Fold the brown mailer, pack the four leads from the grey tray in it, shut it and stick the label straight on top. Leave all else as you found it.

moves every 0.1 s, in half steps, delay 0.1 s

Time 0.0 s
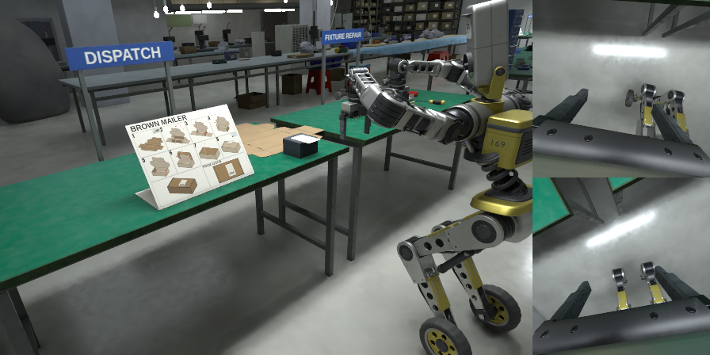C523 R636602633500600500586500551110e705557651 L578601569500600500586500551110e581561499

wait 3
L497500496501498498500
L496502494501496498500
L495502491501496498500e503508490
L495502491501496498500e504504491
L495504491504494497500e503512488
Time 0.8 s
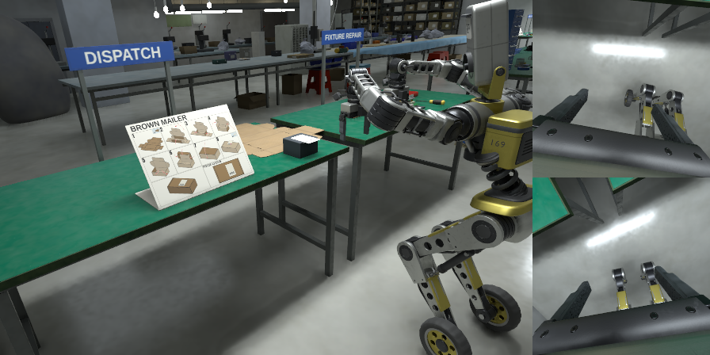C523 R636602633500600500586500551110e705557651 L577601568501600501585499553110e581562498

L495506491504494495500e502518487
L494506488503494495500e502518487
L494506488503494495500e501520489
L496508489503494495500e499526488
L497510492503494493500e497530492
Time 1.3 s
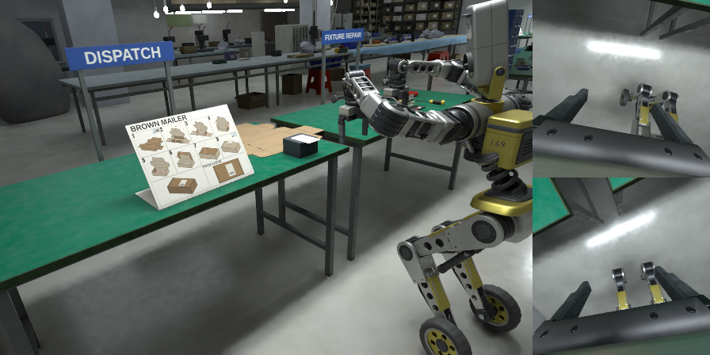C523 R636602633500600500586500551110e705557651 L576603565505600504582494557110e582567494

L498512495503494493500e496530494
L499512497503496493500e495530496
L501510498503498493500e494532499
L502510501503500493500e493532501
L502510505503500495500e491530505
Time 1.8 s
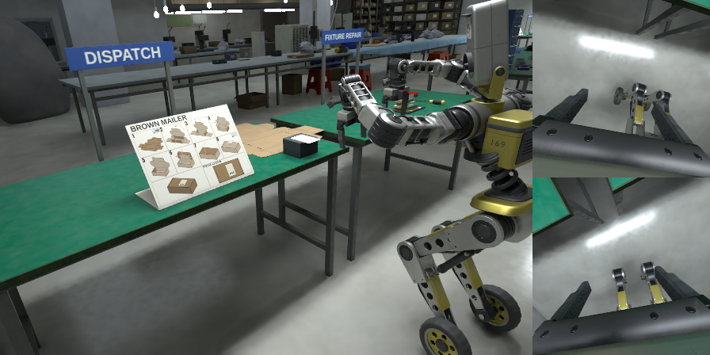C523 R636602633500600500586500551110e705557651 L576606564512599508579486560110e581575493

L505510509501502494500e488526512
L506510512501504494500e486524515
L505508513500504496500e485520517
L506504514499504497500e484516519
L506502514498506499500
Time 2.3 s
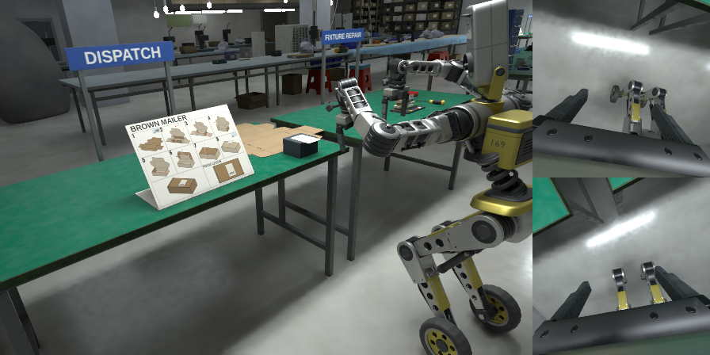C523 R636602633500600500586500551110e705557651 L577608567517598509579481558110e578582496

L506500516498506499500
L506498516497506501500
L504496515496506503500e487504527
Re500496500 L502494514496506503500e490492522
Re501498498 L501494512496506505500e491486518
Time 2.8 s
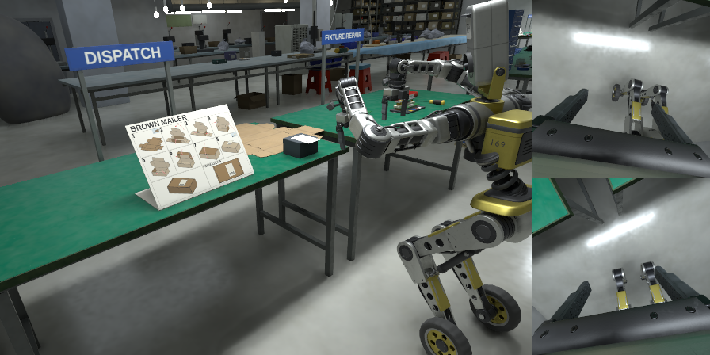C523 R636602633500600500586500551110e705556651 L578608571518598505582482554110e574584503

L501490512495506506500e494486522
L501486512494506508500e491484522
L500486509494504508500e493486519
L498492504495502506500e498486514
L496490503495502506500e497484510
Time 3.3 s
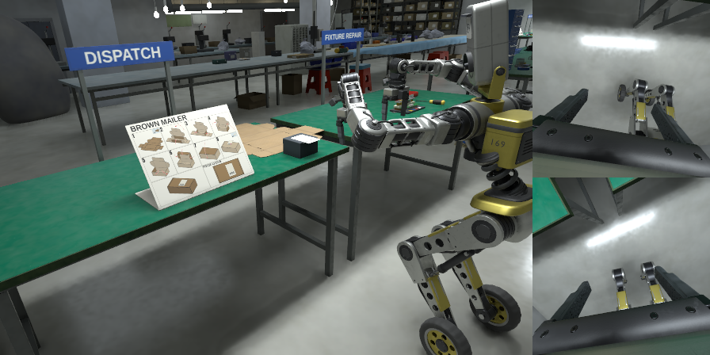C523 R636602633500600500586500551110e705556651 L579606573512599500585489551110e572581508

L498488504497502505500e498486508
L498492504497502505500e498488508
L496494503496500505500e498488508
L497494501496500505500
L498494499
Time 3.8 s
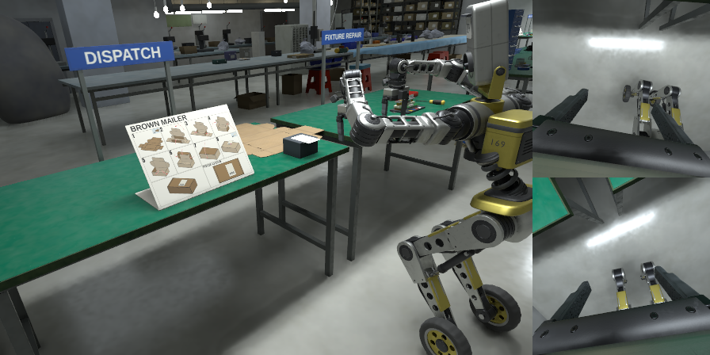C523 R636602633500600500586500551110e705556651 L578603574507600496586496550110e572577510

L498496499
L500498500499500502500
hold
hold
hold
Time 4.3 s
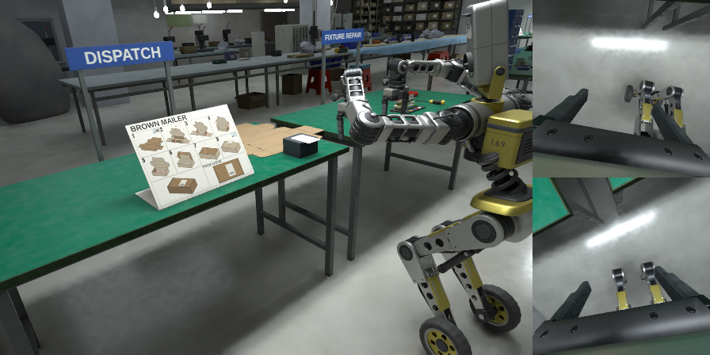C523 R636602633500600500586500551110e705556651 L578602574505600495586498550110e571576511

hold
R499500497497502501500
R499500493494506504500
R497500488488510506500
R498498481481514507500e513500506
R496496476476518508500e518500509
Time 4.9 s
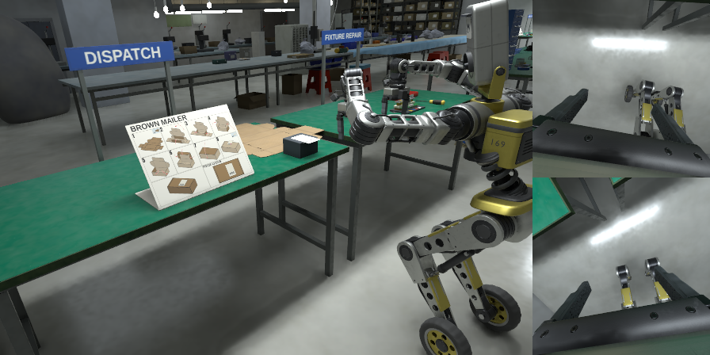C523 R635602631497600494589506546110e706557652 L578602574505600495586498550110e571577511

R496492471472524508500e522500510
R493486468464528509500e525502512
R491478464459534511500e531502515
R490470462454540509500e535502515
R487460463447544508500e539504516
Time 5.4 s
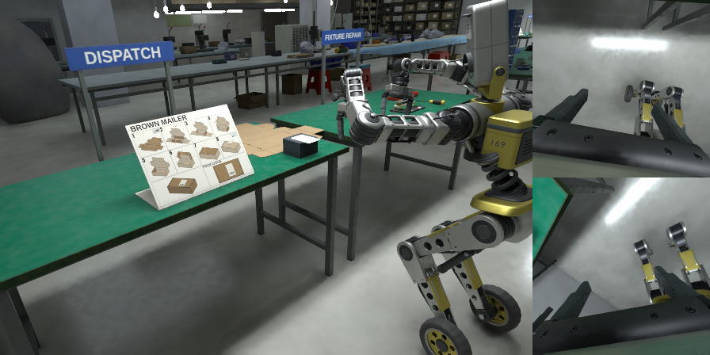C523 R633598622482592466596525516110e712557655 L578602574505600495586498550110e571577511

R483448465439550506500e543506516
R483436472432554503500e548506516
R481424484427558500500e550508515
R479412499420562495500e555508515
R479406516413562491500e556510513
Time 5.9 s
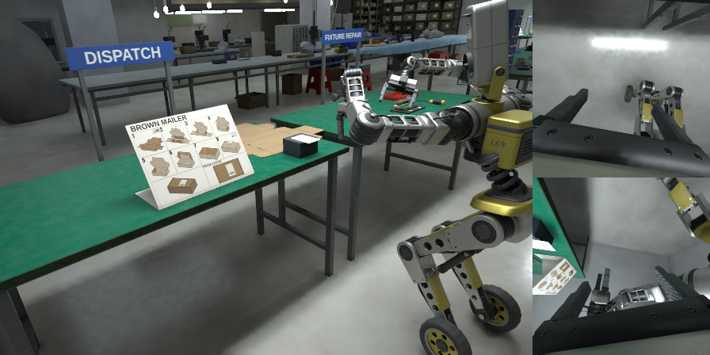C523 R629581615452559435587518453110e724558659 L578602574505600495586498550110e571577511

R482402538406564488500e559512511
R485400564398564486500e565516509
R491404589392564484500e565516507
R497420612387564481500e567516503
R507438632381562480500e566520501
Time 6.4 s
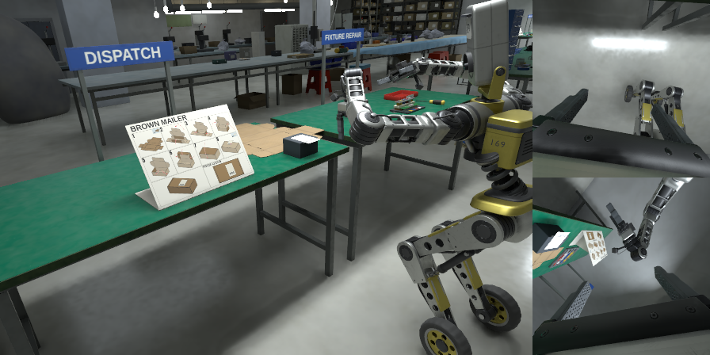C523 R625555632416506445543447428110e741561661 L578602574505600495586498550110e571577511

R516460646375560482500e563520497
R520482643375556484500
R515504621379550484500
R500520587389542486500
R486530553400534485500
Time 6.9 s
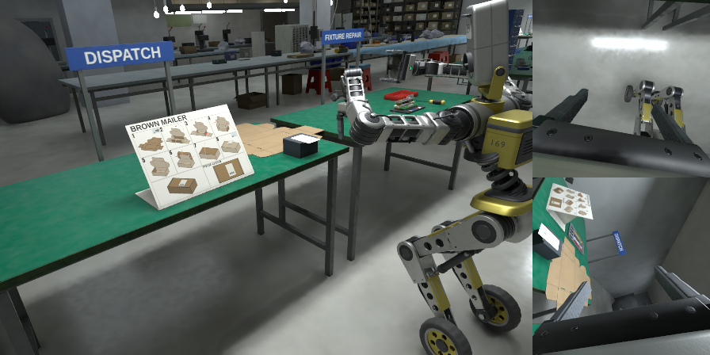C523 R629549666401489503511401512110e755565660 L578602574505600495586498550110e571577511

R479538530409530485500e469512509
R487542523417532482500e466516510
R502556528422534478500e474512508
R521562535425538477500e485504504
R541570540428542474500e497502501
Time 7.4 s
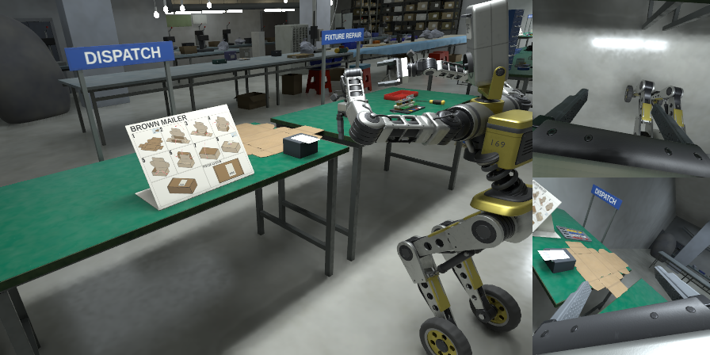C523 R628561675407519532514438578110e749568662 L578602574505600495586498550110e571577511

R559574539432542471500e507500499
R574576531434542471500e514500498
R583574520437540470500e517500497
R588570507440538467500e517500497
R590562497442536468500
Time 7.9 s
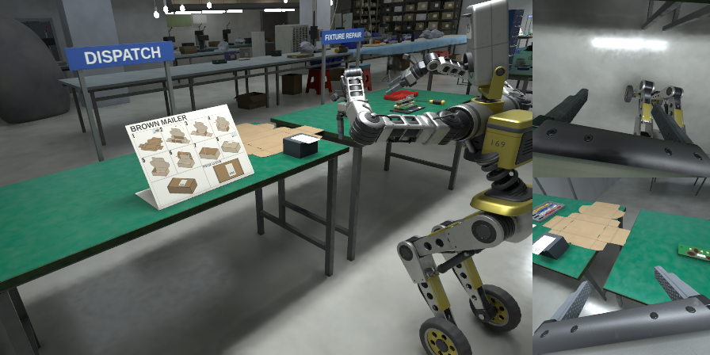C523 R646581683432563537539488591110e751569662 L578602574505600495586498550110e571577511

R589552485448532470500
R586544479452528470500
R581534475458524471500
R573524473464520474500
R564516473467518477500
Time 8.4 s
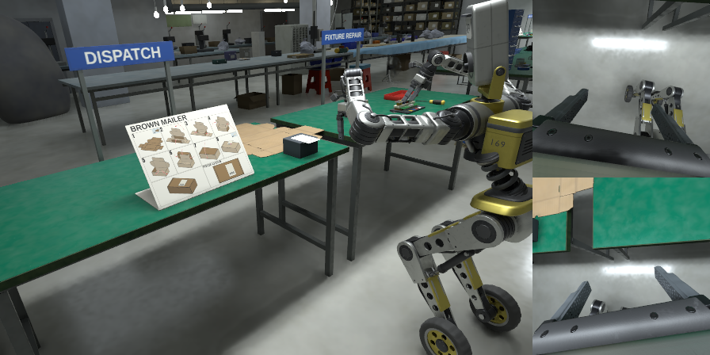C523 R669593677460590516563514577110e757569661 L578602574505600495586498550110e572577511

R556512476472514480500
R546508478477510482500
R536504482482508487500
R527502486487506489500
R518502491492504494500
